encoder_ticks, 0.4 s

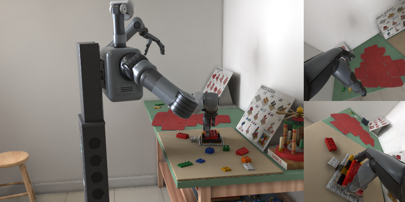R joints 30 57 -55 119 62 -49 -8, 477 -82 66, -1 0 -100, 39 92 0, 94, tips 15 -8 123, 29 103 125, 6 103 124, -14 43 57. L joints -28 73 70 126 93 -97 15, 363 486 447, 0 0 -100, -100 0 0, 96, tips 17 13 122, 29 -106 123, 6 -107 125, -18 -107 121. Torso joints 681. Base. Camera -284 -1769 629, 26 94 -21, 96 -27 -3
2394,2700,1427,3404,2752,1492,1959,94,15,-8,123,29,103,125,6,103,124,-14,43,57,1726,2875,2846,3479,3106,950,2220,96,17,13,122,29,-106,123,6,-107,125,-18,-107,121,681,0,0,2048

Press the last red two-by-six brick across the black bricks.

2404,2712,1439,3423,2765,1475,1970,96,16,-13,122,29,105,124,6,108,124,-14,41,63,1726,2875,2845,3478,3106,950,2219,96,17,13,122,29,-106,123,6,-107,125,-18,-107,121,681,0,0,2048
